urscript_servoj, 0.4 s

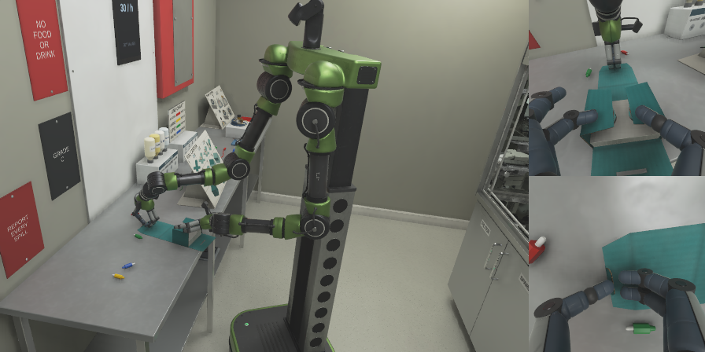R joints -4 17 71 -30 -60 -129, 622 -229 856, 0 1 -100, -78 62 0, 6, tips 0 -12 129, 12 11 131, -12 11 131. L joints -27 -13 97 64 -58 18, 448 -90 926, 70 -59 -41, -69 -70 -17, 66, tips 0 31 129, 12 -74 140, -12 -30 130. Torso joints 735. Base. Camera 578 1271 1780, -28 -87 -41, -96 28 7
servoj([-0.0714, 0.2979, 1.2360, -0.5213, -1.0456, -2.2448]) # right
rq_move(243) # right
set_thumb([0.000, -0.012, 0.129]) # right
set_index([0.012, 0.011, 0.131]) # right
set_middle([-0.012, 0.011, 0.131]) # right
servoj([-0.4646, -0.2223, 1.6903, 1.1158, -1.0182, 0.3074]) # left
rq_move(121) # left
set_thumb([0.000, 0.031, 0.129]) # left
set_index([0.012, -0.074, 0.140]) # left
set_middle([-0.012, -0.030, 0.130]) # left
set_torso([0.735])
set_base([0.000, 0.000, 0.0000])

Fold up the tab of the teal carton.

servoj([-0.0667, 0.3090, 1.2178, -0.4862, -1.0660, -2.2655]) # right
rq_move(245) # right
set_thumb([0.000, -0.011, 0.129]) # right
servoj([-0.4629, -0.2185, 1.6757, 1.1190, -1.0196, 0.3019]) # left
rq_move(122) # left
set_thumb([0.000, 0.032, 0.129]) # left
set_base([0.000, 0.000, -0.0005])
